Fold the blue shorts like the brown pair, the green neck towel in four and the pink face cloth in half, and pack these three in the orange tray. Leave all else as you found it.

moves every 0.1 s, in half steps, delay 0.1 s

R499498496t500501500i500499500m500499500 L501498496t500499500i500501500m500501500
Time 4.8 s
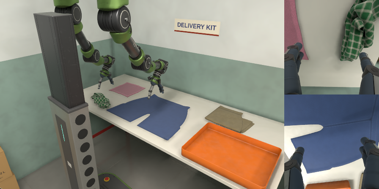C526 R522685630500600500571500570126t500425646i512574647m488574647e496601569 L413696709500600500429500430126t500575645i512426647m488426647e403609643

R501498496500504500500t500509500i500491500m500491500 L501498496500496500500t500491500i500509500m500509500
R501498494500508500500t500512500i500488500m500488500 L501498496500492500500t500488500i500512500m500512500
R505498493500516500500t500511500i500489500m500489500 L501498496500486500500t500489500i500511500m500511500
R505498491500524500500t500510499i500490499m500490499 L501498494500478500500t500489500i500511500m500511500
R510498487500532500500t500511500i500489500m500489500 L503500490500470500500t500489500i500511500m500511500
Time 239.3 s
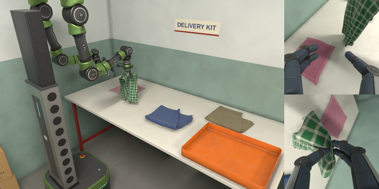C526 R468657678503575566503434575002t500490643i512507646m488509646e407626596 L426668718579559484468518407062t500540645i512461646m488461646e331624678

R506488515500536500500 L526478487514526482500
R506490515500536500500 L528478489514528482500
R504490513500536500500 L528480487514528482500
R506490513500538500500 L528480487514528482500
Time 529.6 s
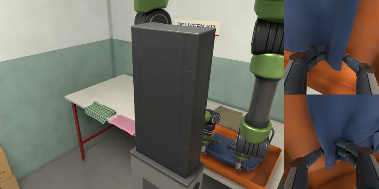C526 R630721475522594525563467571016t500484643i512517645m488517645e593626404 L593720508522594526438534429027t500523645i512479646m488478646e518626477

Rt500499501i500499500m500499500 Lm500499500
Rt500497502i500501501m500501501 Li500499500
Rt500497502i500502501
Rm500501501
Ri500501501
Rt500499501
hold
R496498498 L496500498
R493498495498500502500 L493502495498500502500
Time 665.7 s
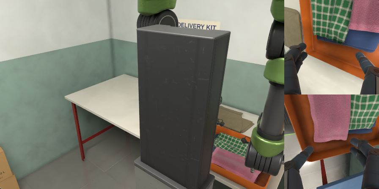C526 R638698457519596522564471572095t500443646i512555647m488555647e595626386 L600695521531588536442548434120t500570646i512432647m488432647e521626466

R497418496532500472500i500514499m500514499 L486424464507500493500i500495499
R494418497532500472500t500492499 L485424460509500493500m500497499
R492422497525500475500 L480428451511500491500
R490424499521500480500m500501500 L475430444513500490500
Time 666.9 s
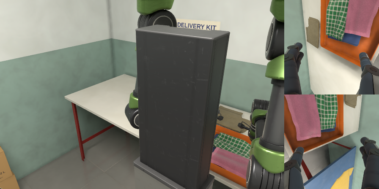C526 R634666457544575550550434556126t500425645i512573647m488574646e584622361 L589666497544574550451567444126t500575646i512426647m488426646e493624453

hold
hold
R500500500
hold
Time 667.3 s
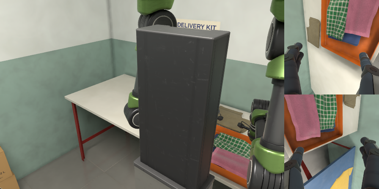C526 R634665457544574550549433556126t500425645i512573647m488574646e584621360 L589665497544574551451567444126t500575646i512426647m488426646e491623453

hold
hold
R500500500 L500500498
hold
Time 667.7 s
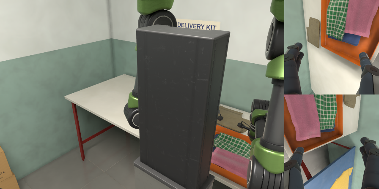C526 R634665457544574550549433556126t500425645i512573647m488574646e584621360 L588665497544574551451567444126t500575646i512426647m488426646e491623453

hold
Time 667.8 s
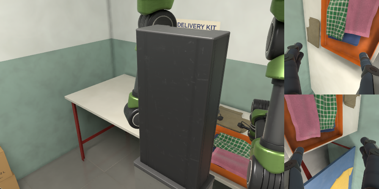C526 R634665457544574550549433556126t500425645i512573647m488574646e584621360 L589665497544574551451567444126t500575646i512426647m488426646e491624453

hold
hold
hold
hold
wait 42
done
